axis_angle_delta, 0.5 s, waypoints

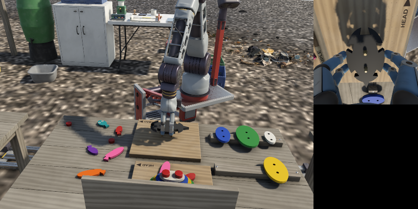R 573 -327 84, 0 0 -100, -85 53 0, 86, tips 18 -52 146, 18 51 146, -18 50 147, -18 -51 147. Camera 1434 -826 752, -77 40 -49, 45 89 2

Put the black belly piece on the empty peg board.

position: 0.0 0.0 -4.8; gripper: 7.2; thumb: 0.0 0.4 0.0; index: 0.0 -0.7 0.1; middle: 0.0 -0.6 0.1; ring: 0.0 0.6 0.0
